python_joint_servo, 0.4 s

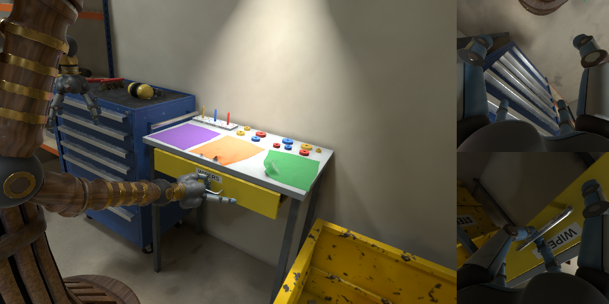R joints 5 -30 2 96 -12 0 13, 499 -306 749, 90 -12 -42, 42 -5 91, 0, tips 0 -5 176, 123 0 174, 0 8 174, -123 0 174. L joints 75 74 -122 131 56 -78 64, 429 300 950, 0 0 -100, -100 0 0, 195, tips 0 110 179, 110 0 179, 0 -110 179, -110 0 179. Torso joints 508. Base. Camera -327 -731 1342, 84 35 -41, 42 -90 8
right.servo_j([0.080, -0.532, 0.043, 1.669, -0.212, 0.000, 0.234])
right.gripper.move(0.000)
right.move_thumb(0.000, -0.005, 0.176)
right.move_index(0.123, 0.000, 0.174)
right.move_middle(0.000, 0.008, 0.174)
right.move_ring(-0.123, 0.000, 0.174)
left.servo_j([1.316, 1.296, -2.137, 2.287, 0.981, -1.355, 1.113])
left.gripper.move(0.195)
left.move_thumb(0.000, 0.110, 0.179)
left.move_index(0.110, 0.000, 0.179)
left.move_middle(0.000, -0.110, 0.179)
left.move_ring(-0.110, 0.000, 0.179)
torso.move(0.508)
base.move(0.000, 0.000, 0.000)

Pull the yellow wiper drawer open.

right.servo_j([0.088, -0.556, 0.039, 1.680, -0.213, 0.012, 0.232])
right.move_thumb(0.000, 0.014, 0.162)
right.move_index(0.118, 0.000, 0.176)
right.move_middle(0.000, -0.017, 0.155)
right.move_ring(-0.116, 0.000, 0.177)
